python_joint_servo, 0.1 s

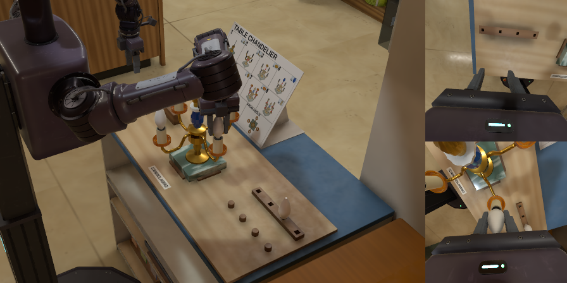R joints 114 31 -116 104 -72 16 89, 474 -126 1034, 0 0 -100, 95 -31 0, 33. L joints 130 69 -138 112 -76 9 -51, 420 363 1010, 0 0 -100, 1 -100 0, 52. Torso joints 793. Base. Camera -199 -1228 2022, 40 67 -62, 86 -50 1
right.servo_j([1.984, 0.533, -2.023, 1.807, -1.261, 0.286, 1.556])
right.gripper.move(0.033)
left.servo_j([2.263, 1.202, -2.401, 1.947, -1.326, 0.152, -0.899])
left.gripper.move(0.052)
torso.move(0.793)
base.move(0.000, 0.000, 0.000)

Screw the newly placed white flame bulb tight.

right.servo_j([1.984, 0.522, -2.024, 1.804, -1.266, 0.283, 2.018])
right.gripper.move(0.000)
left.servo_j([2.262, 1.202, -2.401, 1.945, -1.325, 0.153, -0.899])
